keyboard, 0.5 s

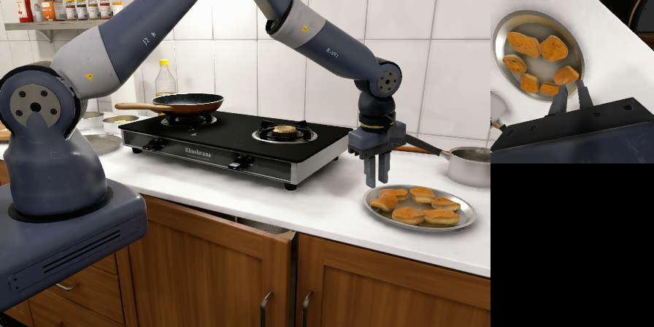R 281 304 768, 14 98 13, -92 18 -36, 22. Base. Camera 1242, 0 33 95, 100 1 0

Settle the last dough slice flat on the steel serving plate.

> d25 f29 w10 k6 q15 j5 x8
